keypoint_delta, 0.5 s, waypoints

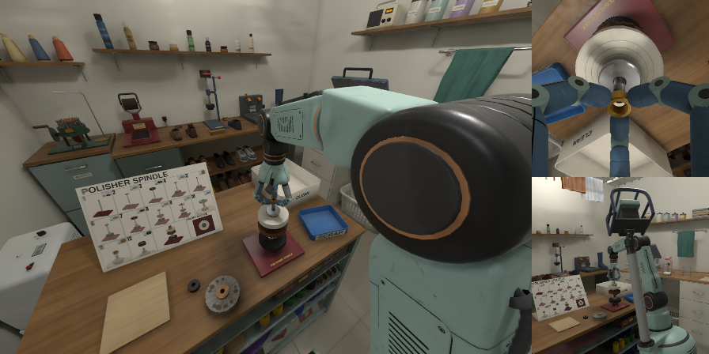R 24 376 434, 0 100 -1, -78 1 63, 17, tips 0 -18 132, 14 8 132, -15 8 131. Base. Camera 613, 0 54 84, 100 0 0

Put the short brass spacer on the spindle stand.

R500506499488500510512500490t500503498i495497497m504498497 B500500500
